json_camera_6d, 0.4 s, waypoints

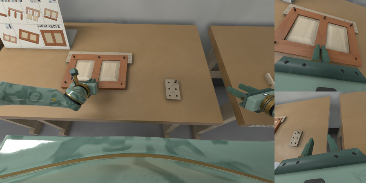R 406 -14 532, -20 -43 88, 97 -21 12, 46. L -232 -54 668, 1 -40 92, 100 2 -1, 7. Base. Camera 1470, 0 -47 -88
{"right": {"position": [0.406, -0.014, 0.532], "rotation": [-0.131, -0.881, -0.455, 0.972, -0.206, 0.118], "gripper": 0.046}, "left": {"position": [-0.232, -0.054, 0.668], "rotation": [0.018, -0.918, -0.395, 1.000, 0.023, -0.006], "gripper": 0.007}, "base": [0.000, 0.000, 0.000]}

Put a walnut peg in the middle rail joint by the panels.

{"right": {"position": [0.406, -0.013, 0.532], "rotation": [-0.131, -0.881, -0.455, 0.972, -0.205, 0.118], "gripper": 0.046}, "left": {"position": [-0.232, -0.051, 0.673], "rotation": [0.019, -0.920, -0.392, 1.000, 0.025, -0.011], "gripper": 0.022}, "base": [0.000, 0.000, -0.001]}
